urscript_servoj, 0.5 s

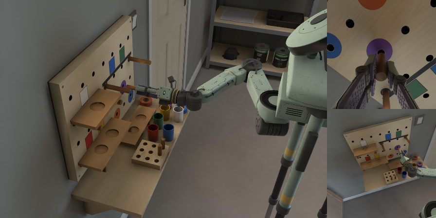R joints 75 93 -91 137 0 -62 -41, 797 -38 241, 100 0 0, 0 70 71, 17. Torso joints 563. Base. Camera 311 1156 1100, 24 -76 -60, -95 -31 2
servoj([1.3118, 1.6214, -1.5908, 2.3971, -0.0086, -1.0867, -0.7236])
rq_move(219)
set_torso([0.563])
set_base([0.000, 0.000, 0.0000])

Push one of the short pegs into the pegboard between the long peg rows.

servoj([1.2865, 1.6153, -1.5966, 2.3568, -0.0155, -1.0709, -0.7250])
rq_move(254)
